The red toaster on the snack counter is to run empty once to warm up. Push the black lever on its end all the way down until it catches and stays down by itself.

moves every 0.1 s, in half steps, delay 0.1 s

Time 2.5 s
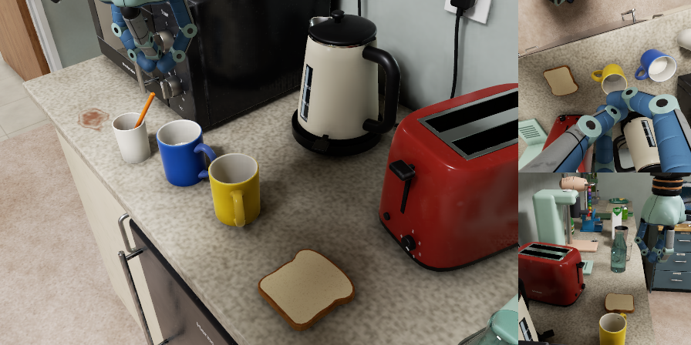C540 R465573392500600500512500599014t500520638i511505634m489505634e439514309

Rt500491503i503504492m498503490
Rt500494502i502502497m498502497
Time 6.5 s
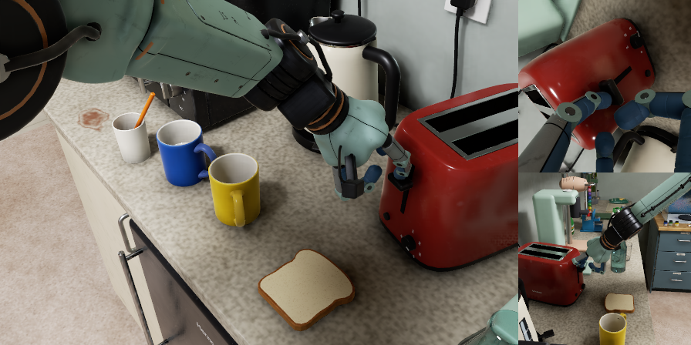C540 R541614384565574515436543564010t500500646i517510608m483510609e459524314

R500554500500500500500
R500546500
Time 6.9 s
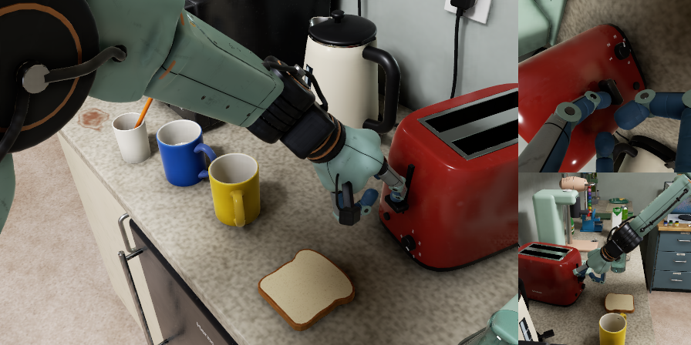C540 R541623384565574515436543564010t500500647i517510608m483510609e461526316

R500512500
R500508500
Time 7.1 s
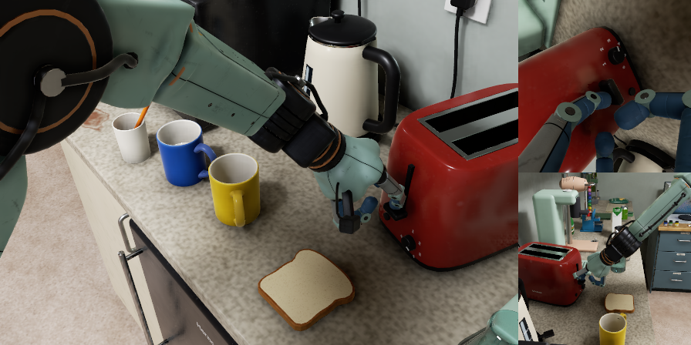C540 R541626384565574515436543564010t500500647i517510608m483510609e461527317

hold
Rt500501500
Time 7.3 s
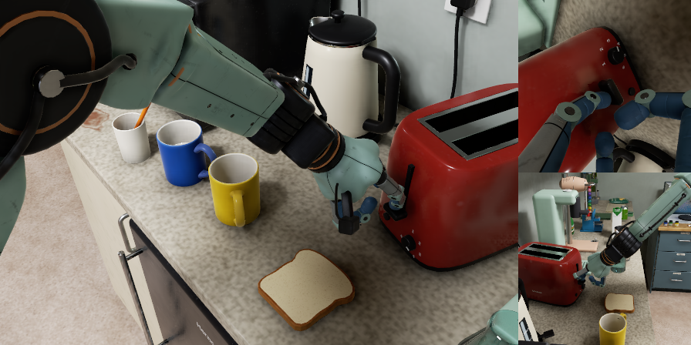C540 R541626384565574515436543564010t500500647i517510608m483510609e461527317

hold
R497498499
R494482497
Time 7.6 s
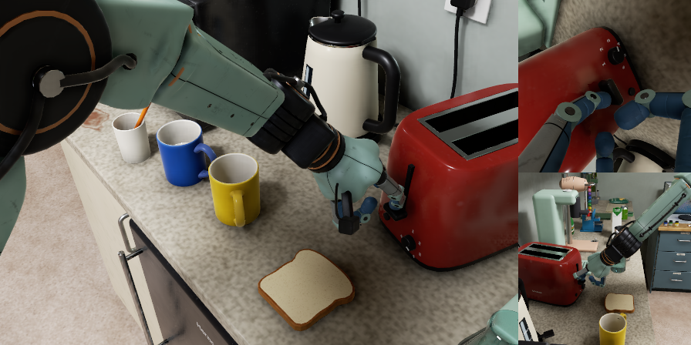C540 R541626384565574515436543564010t500500647i517510608m483510609e461527317

R482456492
R469428485
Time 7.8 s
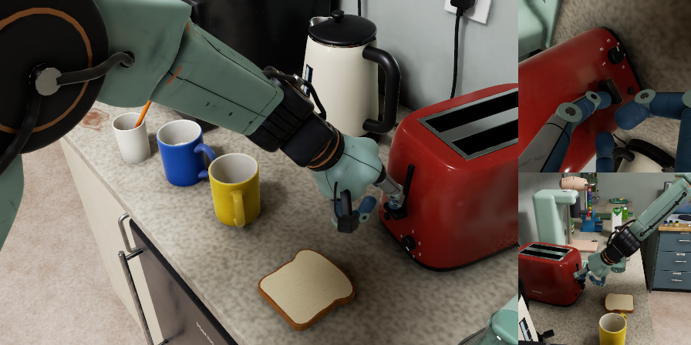C540 R540623384565574515436543564010t500500647i517510608m483510609e459525314

R460418481498500505500
R457418481496500514500
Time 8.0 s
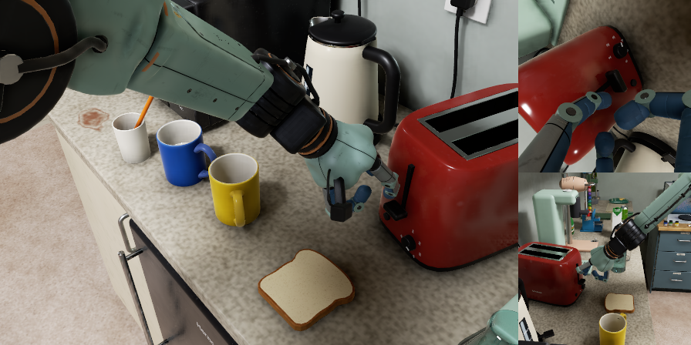C540 R536615382565575515436543564010t500500647i517510608m483510609e455520310

R457416481495502519500
R457416481492502527500
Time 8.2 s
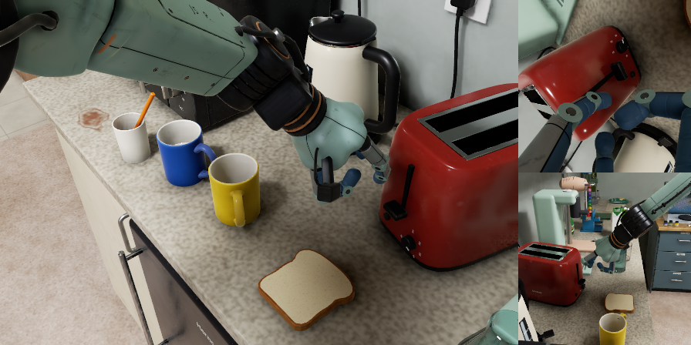C540 R531606380561578514434540563010t500500647i517510608m483510609e451516305

R461420483493500532500
R467426486493498532500
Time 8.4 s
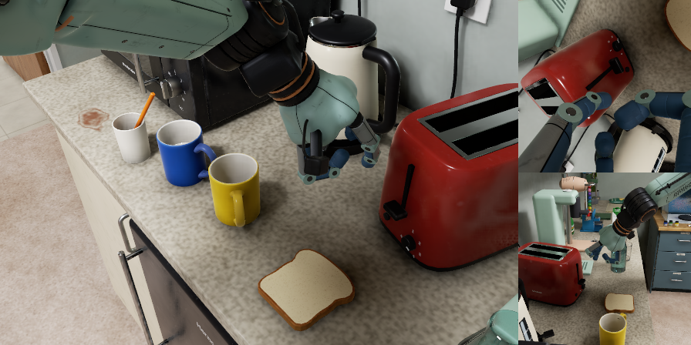C540 R526597378552584512430535563010t500500647i517510608m483510609e449514301

R476440490494500526500
R485456494495500519500
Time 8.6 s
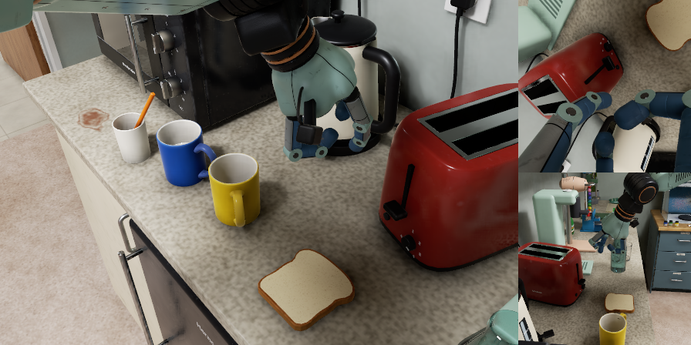C540 R523589376543590510427528562010t500500647i517510608m483510609e448514300

R492476498497500511500
hold
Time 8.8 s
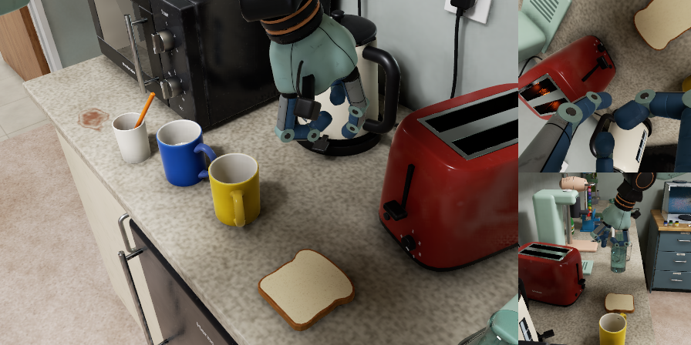C540 R521585376538592509425525561010t500500647i517510608m483510609e448514300

hold
hold
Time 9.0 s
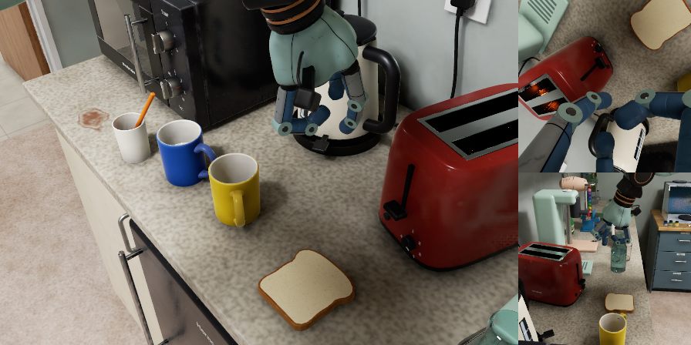C540 R521585376537593508425524561010t500500647i517510608m483510609e448514300

Rt500494502i501501505m499500505
Rt500473508i510506523m491505523
Rt500449508i531518537m469518537
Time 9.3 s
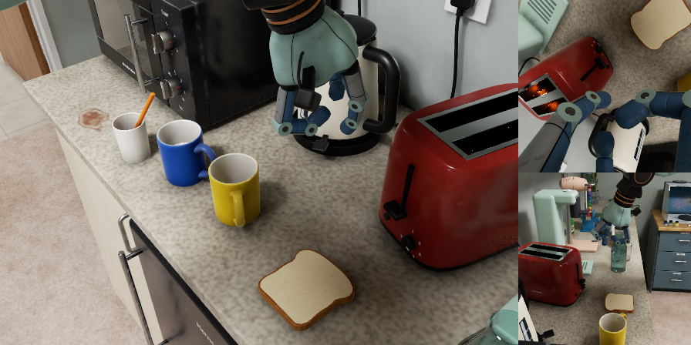C540 R521585376537593508425524561018t500492650i518511616m481511616e448514300

Rt500433500i546526532m454526532
Rt500443492i541524516m459524516
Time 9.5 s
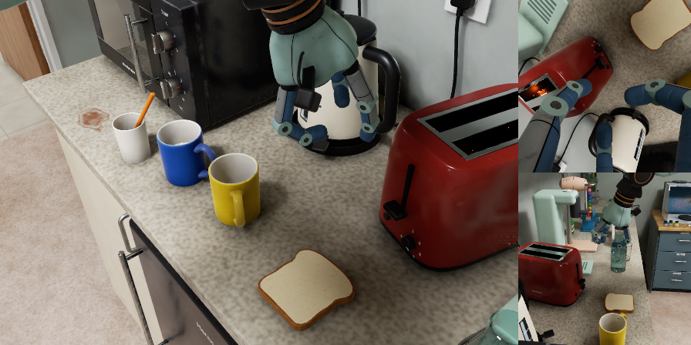C540 R521585376537593508425524561082t500452655i543525645m457525645e448514300

hold
Ri511506499m489507499
